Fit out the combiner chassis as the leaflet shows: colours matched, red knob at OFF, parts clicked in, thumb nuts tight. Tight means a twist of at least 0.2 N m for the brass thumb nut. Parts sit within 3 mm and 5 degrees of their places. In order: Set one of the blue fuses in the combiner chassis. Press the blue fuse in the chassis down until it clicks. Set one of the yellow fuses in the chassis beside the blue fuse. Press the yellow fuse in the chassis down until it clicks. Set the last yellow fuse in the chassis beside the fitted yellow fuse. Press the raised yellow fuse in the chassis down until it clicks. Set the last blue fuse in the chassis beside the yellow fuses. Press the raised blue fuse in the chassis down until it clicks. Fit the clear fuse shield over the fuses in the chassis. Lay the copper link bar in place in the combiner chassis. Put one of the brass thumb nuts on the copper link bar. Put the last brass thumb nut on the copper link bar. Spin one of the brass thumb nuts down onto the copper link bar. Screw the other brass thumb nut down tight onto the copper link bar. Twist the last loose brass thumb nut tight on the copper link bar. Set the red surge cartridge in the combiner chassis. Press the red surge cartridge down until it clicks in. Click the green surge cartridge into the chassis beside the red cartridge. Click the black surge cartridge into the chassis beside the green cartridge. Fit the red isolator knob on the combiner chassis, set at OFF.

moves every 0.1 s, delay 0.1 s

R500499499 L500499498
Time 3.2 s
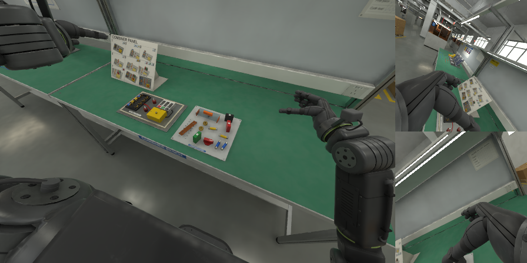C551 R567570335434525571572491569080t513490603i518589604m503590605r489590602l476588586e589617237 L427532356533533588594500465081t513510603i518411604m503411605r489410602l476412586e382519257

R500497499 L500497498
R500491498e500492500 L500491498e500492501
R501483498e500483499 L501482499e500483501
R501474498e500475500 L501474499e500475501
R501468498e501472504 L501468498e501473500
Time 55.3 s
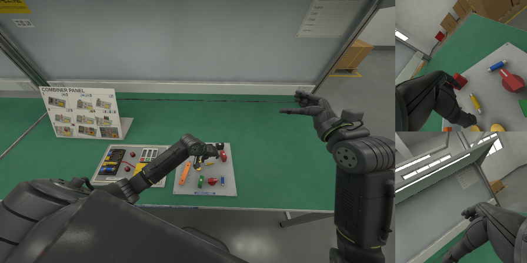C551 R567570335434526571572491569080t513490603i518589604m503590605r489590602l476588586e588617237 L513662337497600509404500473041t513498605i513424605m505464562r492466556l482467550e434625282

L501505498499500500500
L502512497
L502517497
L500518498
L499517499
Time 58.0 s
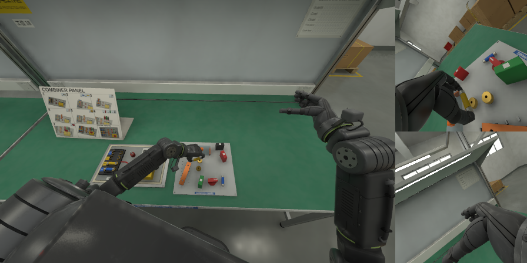C551 R567570335434526571571491569080t513490603i518589604m503590605r489590602l476588586e588617237 L491659337517597519404521480031t513492605i513433605m505463553r492466548l482466543e410617273

L436488502506504495500e449463488
L436490503505504500500r499499499l500499499e457463491
L436492503503504504500e463464492
L436494503502504508500
L436496502500504510500
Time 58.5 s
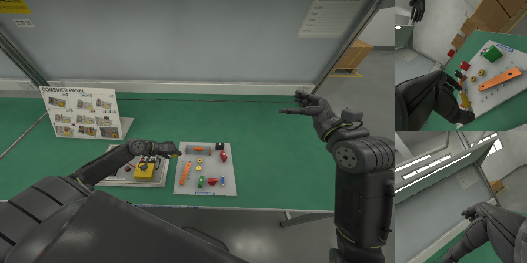C551 R567570335434526571571491569080t513490603i518589604m503590605r489590602l476588586e588617237 L463655339518595524403522487032t513492605i513433605m505462553r491465547l482465543e391602269

L437498502500503512500
L437498503499503513500
L437498503499503513500
L436499503499504512500
L436500502499504510500
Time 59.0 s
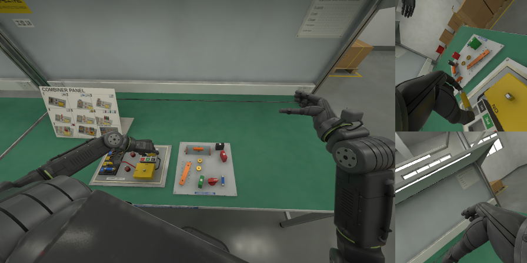C551 R567570335434526571571491569080t513490603i518589604m503590605r489590602l476588586e588617237 L435654340503597523400505492032t513492605i513433605m505462553r491465547l482465543e382589266

L436501502500504508500
L435502502500504506500
L435504502500504504500
L435505501500504502500
L436506501501504500500
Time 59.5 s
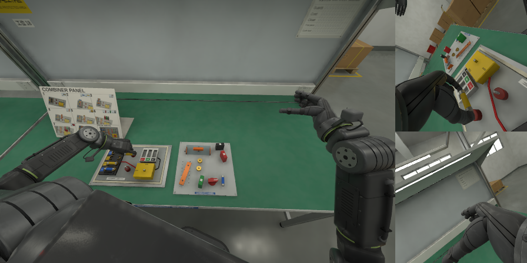C551 R567570335434526571571491569080t513490603i518589604m503590605r489590602l476588586e589617237 L407656341497597522400498499032t513492605i513433605m505462553r491465547l482465543e381587265

L442507501501503499500e502501512
L452508501501503498500e502498516
L468511501e502497516
L482513500e503499513
L493510499e502500507
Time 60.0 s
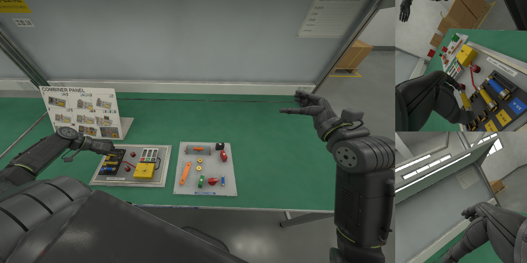C551 R567570335435526571572491569080t513490603i518589604m503590605r489590602l476588586e589617237 L389659342501597524400501503032t513492605i513433605m505462553r491465547l482465543e382587269

hold
hold
hold
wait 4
L502498498
hold
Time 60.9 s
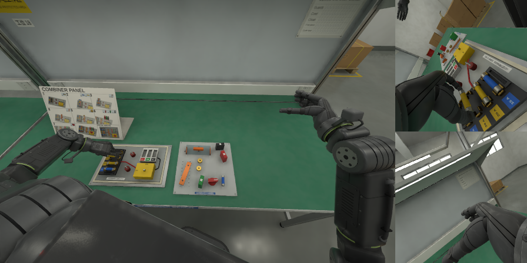C551 R567570335435526571572491569080t513490603i518589604m503590605r489590602l476588586e589617237 L388661342500597524400500503032t513492605i513433605m505462553r491465547l482465543e383587271

hold
L500499499
hold
hold
L501501499501500503500
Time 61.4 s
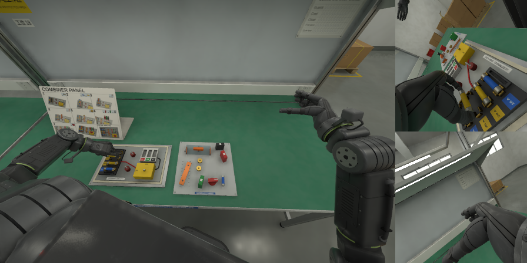C551 R567570335435526571572491569080t513490603i518589604m503590605r489590602l476588586e589617237 L388661342501597523400500503032t513492605i513433605m505462553r491465547l482465543e383587271

L501503500501501506500
L501505500501501509500
L501505501501502509500
L501506500501501507500
L501506499
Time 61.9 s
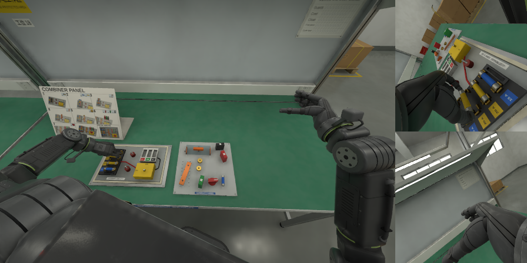C551 R567570335435526571572491569080t513490603i518589604m503590605r489590602l476588586e589617237 L388664343490596525401489504032t513492605i513433605m505462553r491465547l482465543e382586271

L502504499
L502502498500500499500
L501501498500500496500
L500501499500500493500
L499502499500500491500
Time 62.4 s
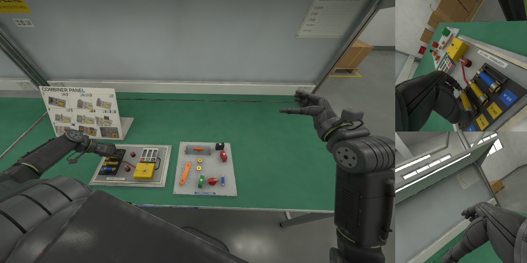C551 R567570335435526571572491569080t513490603i518589604m503590605r489590602l476588586e589617237 L388665342493597525400492504032t513492605i513433605m505462553r491465547l482465543e383588271

L499501499500500491500t501490499i501509499r500499500
L500500499500500494500t500497500i500503500
Lt500501500i500499500r500501500
Lt499501500i500499500r500501500
L501498499t499502500i500498500
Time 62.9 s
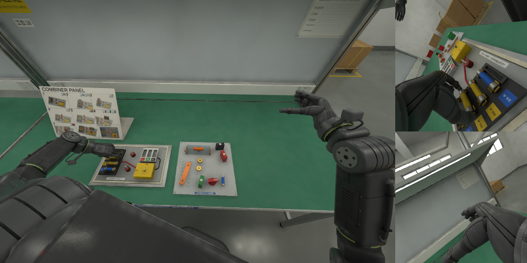C551 R567570335435526571572491569080t513490603i518589604m503590605r489590602l476588586e589617237 L388666343501597525400500504035t513494604i513432605m505462553r491465547l482465542e385591273

L499496500i500498500
L498493501t500504500i500496500
L498490500t500503500i500495500m500500501r500500501l500500501
L500490499t500501500m500501505r500500503l500501503
L501492499t500499500m500500505r500501503l501503504
L501496499m500500505r500501505l501501504
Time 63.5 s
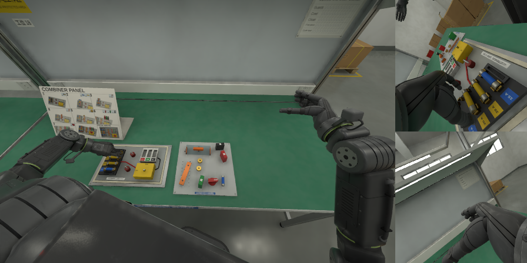C551 R567570335435526571572491569080t513490603i518589604m503590605r489590602l476588586e589617237 L387663343501597525400500504040t513497605i513426605m505463556r491465549l482466544e384589272

Lt500499500m500500505l500500503
Lr500500503l500500503
hold
Lt500498500i500503500m500500501r500500502l501500502
L501497498t500492500i500509500
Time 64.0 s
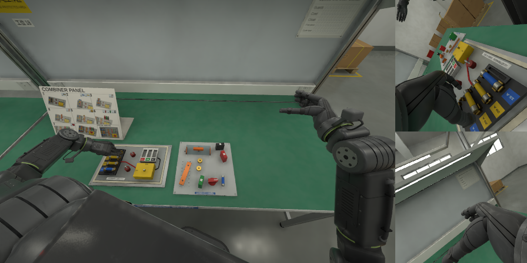C551 R567570335435526571572491569080t513490603i518589604m503590605r489590602l476588586e589617237 L387662343501597525400500504039t513496604i513426605m505463562r492466554l482467549e384589272

Lt500489500i500512500l500500501
L500497499t500489500i500512500
L500498499t500490500i500512500
Lt500491500i500510500
L501500499t500490500i500505500
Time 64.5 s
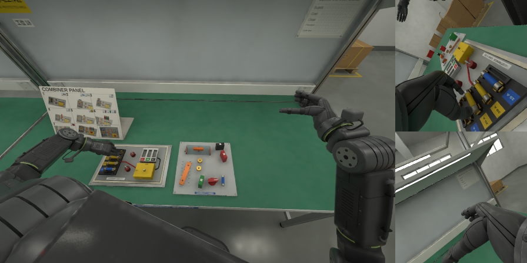C551 R567570335435526571572491569080t513490603i518589604m503590605r489590602l476588586e589617237 L387662343501597525400500504016t513482605i513443605m505463562r492466555l482467550e384589272

L501501499t500499499i500503499
L501502499t500495498i501508498m500500499r500500499l500500499
L500503498t500497500i500501500m500500501r500499500l501500500
L500504498t500497500i500502500m500501500r500499500
L501505499t501494499i501505499m500500498r500500498l500500498
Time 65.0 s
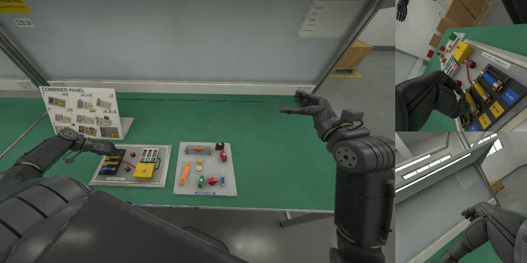C551 R567570335435526571572491569080t513490603i518589604m503590605r489590602l476588586e589617237 L387663343501597525400500504005t513474604i513450605m505464562r492466555l482467550e384590273

L501507499t500501500i500498500m499500500r500501500l499500500
L501509499t500497499i500502499
L500510499t501493499i501505499m500500498r500500499l501500499
L500508500t501491498i501508498r500500497
Ll501499498
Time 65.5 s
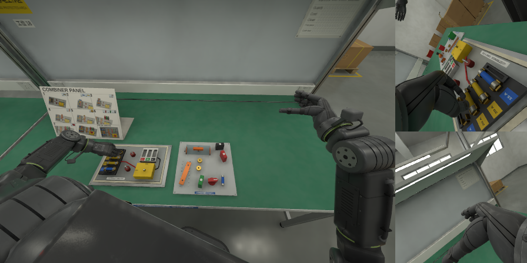C551 R567570335434525571572491569080t513490603i518589604m503590605r489590602l476588586e588617238 L387665344501597525400500504000t513471603i514455603m505463560r492466554l482467549e385591274

Lt500504501i499491502m500500502r500500502l500500502
L502506500t500506502r500500502l500500502
Lt501507502
Lt500507502i498493502m500500501r500500501
R499500501 Lt500506502i498493502
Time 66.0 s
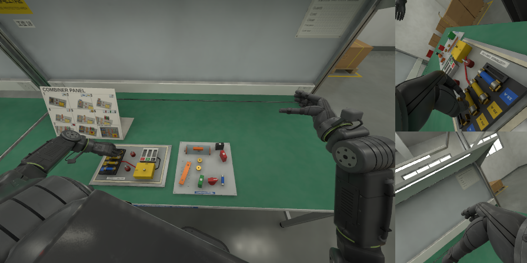C551 R567570335434525571572491569080t513490603i518589604m503590605r489590602l476588586e588617238 L387665344501597525400500504001t513471603i514452604m505463562r492467555l482467550e385591275

L499501501500500500500t500506502i498492502
hold
Lt500507502i498492502
hold
hold
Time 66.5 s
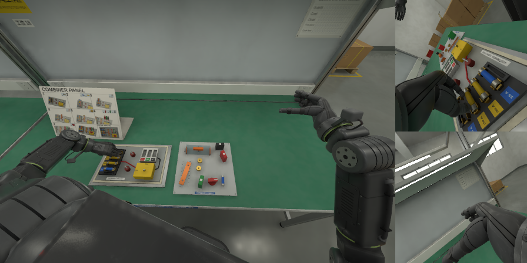C551 R567570335435526571572491569080t513490603i518589604m503590605r489590602l476588586e588617237 L387665344501597525400500504009t512477605i513446606m505463562r492467555l482467550e385591274

L501498495i499496501
L501494494499500499500t501502500i499494501
L502487494t501501499i499495500
L503481496499501500500t501499499i500498499e492485495
L512479496500503502500t500503499i501498499e489481494
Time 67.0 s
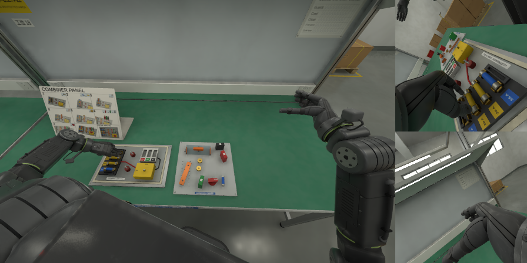C551 R567570335435526571572491569080t513490603i518589604m503590605r489590602l476588586e589617237 L388661343502597524400501504014t513479605i512441606m505463562r492467555l482467550e383589272

L524481494500507503500t500508499i501493499e489480493
L539485491499511505500t500514500i500488500
L551489488499515506500t500516500i500486500
L559491486498517507500
L563492486498518506500t500506500
